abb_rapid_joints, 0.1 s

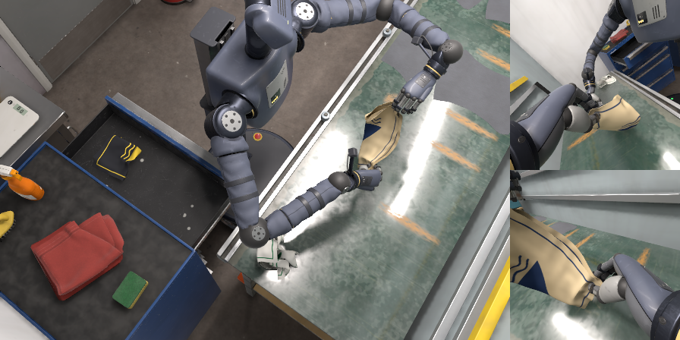R joints 59 42 -80 110 54 -34 72, 495 10 128, -19 65 -73, 96 27 -1, 0, tips 17 44 122, 22 56 126, 4 55 124, -13 50 122, -28 52 109. L joints 71 52 -57 90 131 -86 -62, 479 176 291, -13 -30 -94, 20 92 -33, 0, tips 15 -47 121, 21 -58 126, 4 -56 125, -12 -51 122, -27 -53 109. Torso joints 712. Base. Camera 485 -710 1581, -21 32 -92, 86 52 -2
T_ROB_R: MoveAbsJ [59.4,42.3,-79.9,109.9,54.0,-34.4,71.6], vmax, fine, tool0;
T_ROB_R: g_MoveTo 0.0;
T_ROB_R: Set_thumb [16.5,43.6,122.5];
T_ROB_R: Set_index [22.2,56.5,125.8];
T_ROB_R: Set_middle [4.3,54.7,124.4];
T_ROB_R: Set_ring [-12.6,50.4,121.6];
T_ROB_R: Set_little [-28.0,51.9,109.4];
T_ROB_L: MoveAbsJ [71.2,51.7,-57.4,89.8,130.6,-86.1,-61.9], vmax, fine, tool0;
T_ROB_L: g_MoveTo 0.0;
T_ROB_L: Set_thumb [14.8,-46.7,121.4];
T_ROB_L: Set_index [20.7,-57.8,125.6];
T_ROB_L: Set_middle [3.8,-56.0,124.5];
T_ROB_L: Set_ring [-12.5,-51.3,121.8];
T_ROB_L: Set_little [-27.4,-53.3,109.3];
Set_torso [712.1];
Set_base [0.0,0.0,0.0];

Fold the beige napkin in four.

T_ROB_R: MoveAbsJ [61.2,44.1,-79.4,114.0,50.0,-41.7,74.5], vmax, fine, tool0;
T_ROB_R: Set_thumb [17.2,57.7,116.0];
T_ROB_R: Set_index [20.5,43.6,120.7];
T_ROB_R: Set_middle [4.5,50.6,122.4];
T_ROB_R: Set_ring [-12.6,50.3,121.7];
T_ROB_R: Set_little [-28.0,51.7,109.4];
T_ROB_L: MoveAbsJ [67.6,54.7,-56.4,92.7,130.5,-81.3,-62.6], vmax, fine, tool0;
T_ROB_L: Set_thumb [17.0,-58.2,116.3];
T_ROB_L: Set_index [20.2,-45.2,120.9];
T_ROB_L: Set_middle [4.2,-52.1,122.2];
T_ROB_L: Set_ring [-12.5,-51.2,121.8];
T_ROB_L: Set_little [-27.4,-53.2,109.3];
